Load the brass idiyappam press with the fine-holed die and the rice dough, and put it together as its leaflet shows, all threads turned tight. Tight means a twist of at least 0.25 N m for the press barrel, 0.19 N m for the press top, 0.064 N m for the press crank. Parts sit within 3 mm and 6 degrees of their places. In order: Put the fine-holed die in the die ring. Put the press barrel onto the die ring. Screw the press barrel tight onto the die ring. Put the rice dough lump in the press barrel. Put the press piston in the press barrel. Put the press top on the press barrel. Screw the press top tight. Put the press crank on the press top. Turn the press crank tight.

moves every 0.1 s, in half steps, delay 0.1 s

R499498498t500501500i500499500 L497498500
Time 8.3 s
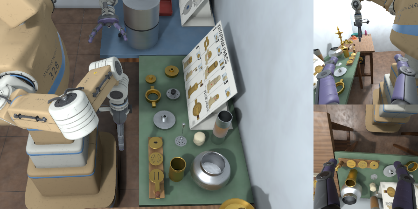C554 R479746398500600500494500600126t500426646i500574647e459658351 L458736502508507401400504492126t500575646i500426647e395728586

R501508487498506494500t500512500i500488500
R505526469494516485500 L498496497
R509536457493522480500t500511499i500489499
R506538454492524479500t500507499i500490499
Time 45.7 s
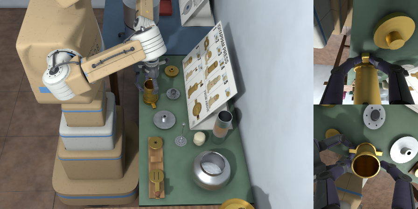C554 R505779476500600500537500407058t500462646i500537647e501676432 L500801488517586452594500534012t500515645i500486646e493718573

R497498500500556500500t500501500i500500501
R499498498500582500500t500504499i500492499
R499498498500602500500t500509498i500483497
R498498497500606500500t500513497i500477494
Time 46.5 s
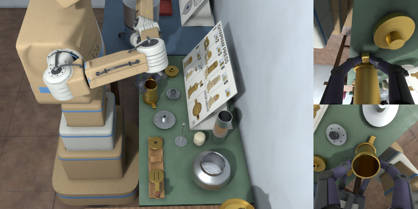C554 R505779476500600500420500440054t500465646i500535646e504685428 L500801488517586452594500534012t500515645i500486646e493718573

R499498498500612500500e502506499
R497498500500608500500e500496503
R497496500500608500500
R499498498500610500500e500500500
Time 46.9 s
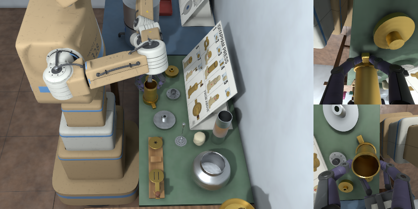C554 R505779476500600500402500519054t500465646i500535647e504686428 L500801488517586452594500533012t500515645i500486646e493717573

R499498498500612500500
R497496500500610500500e502502499
R499498498500610500500e500498500
R499498498500608500500e500494500
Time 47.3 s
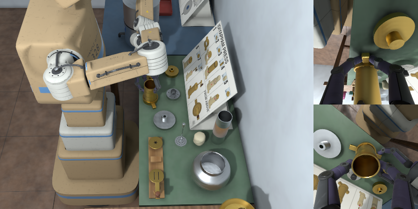C554 R504780476500600500458500591054t500465646i500535646e504687428 L500801488517586452594500533012t500515645i500486646e493718573

R499496498500608500500e500500500
R499498498500610500500e502502499
R497498500502610499500e503500498
R499496498502608499500e499496498
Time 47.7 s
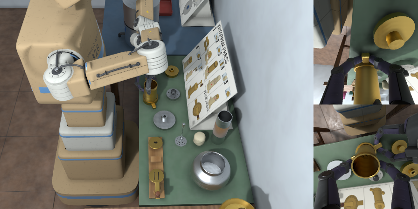C554 R504780476500600499529501596054t500465646i500535646e504687428 L500801488517586452594500534012t500515645i500486646e493718573

R499498498500602500500
R499496498500562500500 Lt500486494i500521491
R499496498500522500500 Lt500484493i500523489
hold
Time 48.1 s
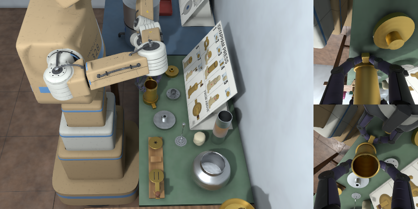C554 R504780476499600499577501563054t500464646i500535647e504688428 L500801488517586452594500534012t500515645i500486646e493718573

hold
R498496497502498499500t500511498i500484497
R498496497502494499500t500504499i500494499
R499498498500492500500t500499500i500501500
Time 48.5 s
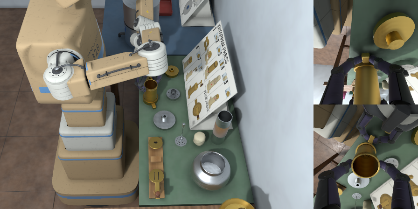C554 R504780476500600500577500564054t500464646i500535647e504688428 L500801488517586452594500534012t500515645i500486646e493718573

R499498498500486500500t500497500i500503500
R498496497500466500500t500495500i500505500
R498496497500442500500t500493500i500507500
R496498498500418500500t500495500i500505500e498480504
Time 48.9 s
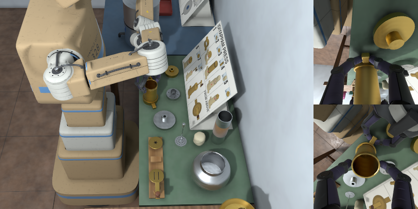C554 R505779476500600499557501582064t500459646i500540647e504686428 L500801488517586452594500534012t500515645i500486646e493718573

R496498498500402500500t500498500
R498498497500392500500
R499498498500390500500e495476506
R499498498501392502500
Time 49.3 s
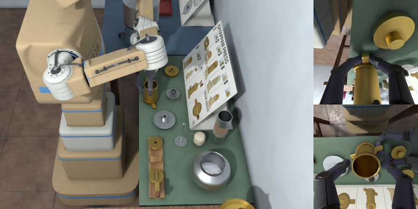C554 R504780476500600499493501600069t500457646i500542647e503683430 L500801488517586452594500534012t500515645i500486646e493718573

R498498497501390502500e491472509
R498498497500390500500
R499496498500392500500e497490502
R499496498500392500500e502504496
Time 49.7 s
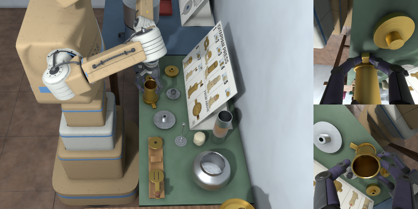C554 R504780476500600500421500561069t500457646i500542647e501677432 L500801488517586452594500534012t500515645i500486646e493718573

R499498498500394500500
R497498500500392500500e502502499
R496498498500390500500
R498498497500392500500e502500496
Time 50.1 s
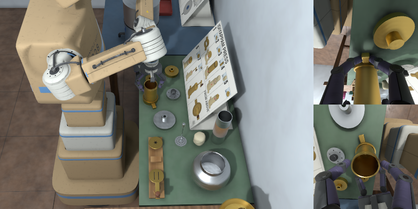C554 R504780476500600500401500484069t500457646i500542647e501677432 L500801488517586452594500534012t500515645i500486646e493718573

R499496498502394499500e504508495
R499498498500392500500
R499498498500390500500e500500500
R499496498500394500500e504506495
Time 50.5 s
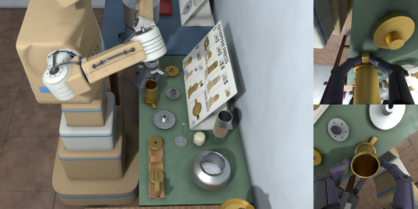C554 R505780476500600499446500416069t500457646i500542647e501676432 L500801488517586452594500534012t500515645i500486646e493718573

R499498498500392500500e502504499
R497498500500392500500e502504499
R497498500500398500500
R498498497500438500500
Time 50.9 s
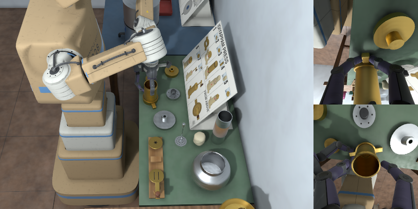C554 R504780476500600500532500405069t500457646i500542647e501677432 L500801488517586452594500534012t500515645i500486646e493718573

R498496497500478500500
hold
R499498498
Rt500506500i500494500 Lt500481491i500527486
R499498498500502500500t500503500i500496500 Lt500475487i500535480
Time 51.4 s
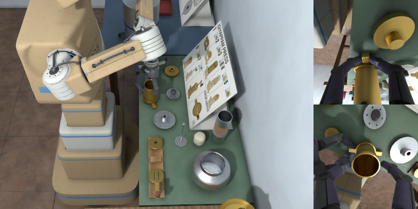C554 R505780476500600499541500409068t500458646i500542647e501676432 L500801488517586452594500534012t500514645i500486646e493718573

R497498500500506500500t500512498i500482497 Lt500474486i500536478
R496498498502508499500t500505500i500495500
R498498497502510499500t500505500i500500501
R499498498500532500500t500508499i500487498
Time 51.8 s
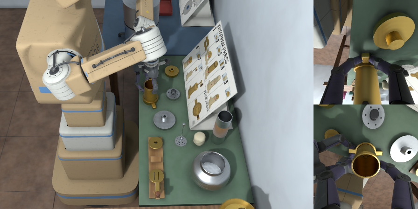C554 R504780476500600500536500407057t500463646i500537647e501676432 L500801488517586452594500534011t500514645i500486646e493718573

R499498498500558500500t500519496i500470492
R499498498500582500500t500529491i500456483
R499496498501600502500
R500496500500606500500t500529491
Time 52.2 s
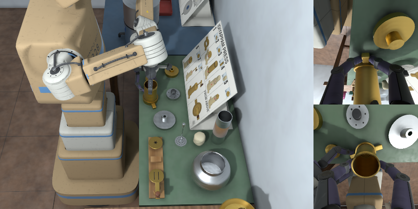C554 R504780476499600500477500403053t500465646i500534646e503681430 L500801488517586452594500534011t500514645i500486646e493718573

R498496501500608500500t500527492i500461486
R498496501500610500500t500525493i500463487
R499496498500608500500t500524494i500464488
R499496498500606500500i500465488e505510494
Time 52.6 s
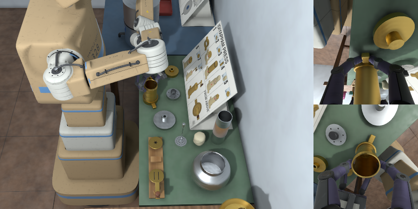C554 R505780476499600500413499451053t500465646i500535646e504687428 L500801488517586452594500534011t500514645i500486646e493718573

R499496498500608500500t500523494i500465489
R499496498500608500500i500466489e499502498
R499496498501608502500e500496497
R499496498501610502500e500498497
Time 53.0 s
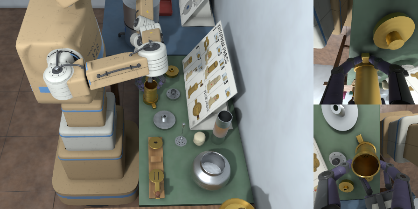C554 R505780476499600501405499531053t500465646i500535647e505687427 L500801488517586452594500534011t500514645i500486646e493717573

R499496498500610500500e500502500 Le503502500
R499498498500610500500e500496500
R499496498500610500500 Lt500477489i500533482
R499496498501608502500e499498498 Lt500475486i500536478
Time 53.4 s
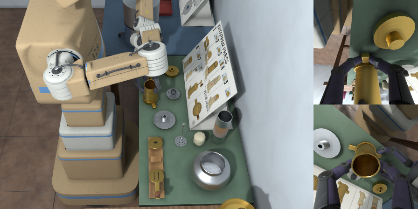C554 R505780476500600501450499587053t500465646i500535647e505687427 L500801488517586452594500534011t500514645i500486646e493718573

R499496498501602502500
R499496498500564500500
L497498500500500500500
hold
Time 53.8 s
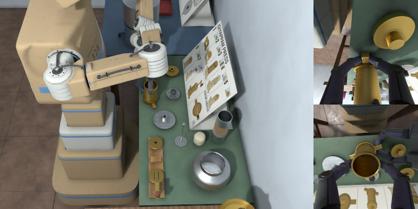C554 R505780476500600501506499600053t500465646i500535647e505688427 L500801488517586452594500534011t500514645i500486646e493718573

hold
R499496498502536499500e502488499
R499496498502566499500
R499496498500546500500
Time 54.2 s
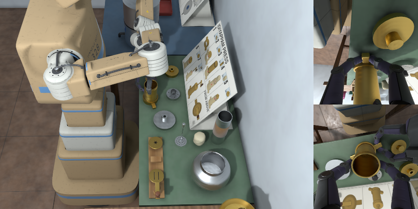C554 R505780476501600501524499597053t500465646i500535647e505687427 L500801488517586452594500534011t500514645i500487645e493718573

R500496497501516502500e502496496
Li500534480
hold
R497498500502506499500
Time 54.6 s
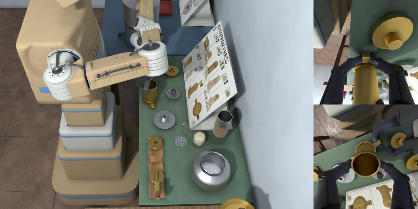C554 R505780476500600501536499593053t500465646i500534647e505687427 L500801489517586452594500533011t500515645i500487645e493718573

R497498500500528500500
R499496498500548500500e500494503
R497498500500536500500t500522495i500468490
Ri500469490
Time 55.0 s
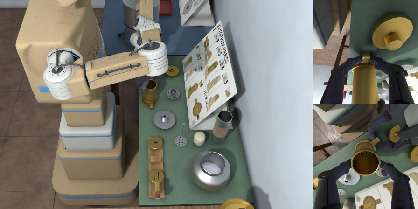C554 R505780475500600500555499583051t500465646i500533646e505687427 L500801489517586452594500533011t500515645i500487645e493717573

R496498501502504499500t500520495i500473492
Rt500519495i500475493
Rt500518496i500477494
R497498502501506502500t500517496i500478494
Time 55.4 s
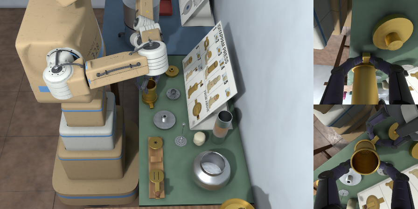C554 R505780475501600500558499582051t500464646i500532646e505686427 L500801489517586452594500533011t500515645i500487645e493717574

R497498502501524502500
R494498502500540500500
R494500502502532499500
Rt500516497i500482496
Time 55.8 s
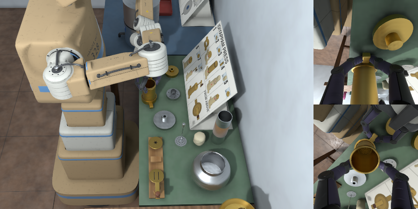C554 R505780475501600500573499568048t500465646i500530646e505688427 L500801489517586452594500533011t500515645i500487645e493717574

R495500506t500514498i500485497
Rt500512498i500488497
R493500507501506502500t500510498i500490498
R492500506503528500500t500509498i500492498
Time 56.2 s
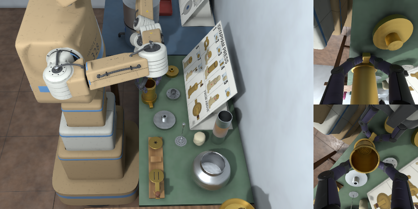C554 R505780475500600500574500567049t500465646i500530646e505688427 L500801489517586452594500533011t500515645i500487645e493717574

R493500505503548500500t500509499
R495500503502536499500t500511498i500490498
R496500505502514499500t500513498i500489498
Rt500510498i500490498
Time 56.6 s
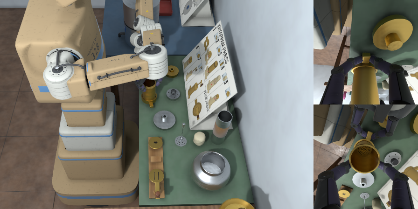C554 R505780475501600500588499548047t500465645i500529646e505690426 L500801489517586452594500533011t500515645i500487645e493717574

Rt500509499i500493499
Rt500506499i500495499
Rt500502500i500498500
R495500506503496500500t500499500i500501500
R493500505503492500500t500497500i500503500
R494500502500488500500t500496500i500505500
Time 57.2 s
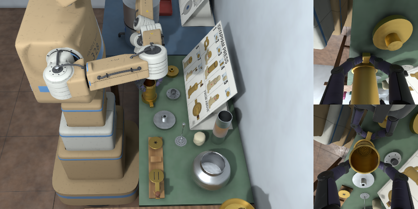C554 R505780475500600501587499550052t500463646i500531646e505690426 L500801489517586452594500533011t500515645i500487645e493717574

R496498501500472500500t500492500i500512500
R497498500500450500500t500492500i500512500e499484506
R499498498500430500500t500496500i500509500
R496498498500416500500t500501500i500502500
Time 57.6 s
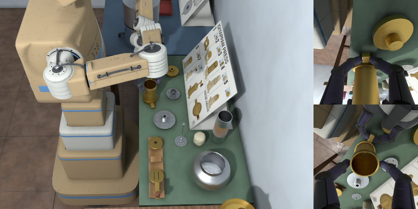C554 R505780476500600501574499567069t500455646i500541646e505688427 L500801489517586452594500533011t500515645i500487645e493717573

R498496497500410500500t500503500
R498498497500414500500
R499498498500448500500
R497498500500480500500
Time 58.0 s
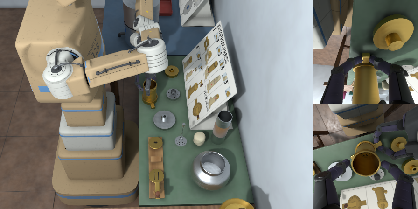C554 R505780476500600501519499598070t500456646i500543646e504685428 L500801489517586452594500534011t500514645i500487645e493717573

hold
hold
R498498497500504500500t500506500i500494500
R498498497500506500500t500503500i500495500
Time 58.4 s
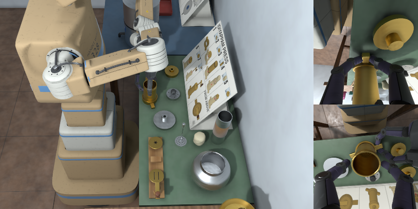C554 R505780476500600500510500599070t500457646i500543646e504684429 L500801489517586452594500534011t500514645i500487645e493717573

R498496497500508500500t500512499i500482498
R498496497500510500500t500505500i500495500
R498498497500518500500t500505500i500501500e502498499
R498498497500524500500t500508499i500487498
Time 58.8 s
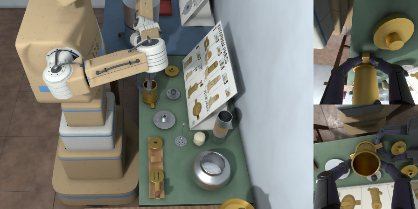C554 R505780476500600500515500599056t500464646i500536646e504685428 L500801489517586452594500534011t500514645i500487645e493717573

R499498498500516500500t500519496i500470492
R497498500502506499500t500528491i500456483
Rt500528491i500458484
Rt500529491
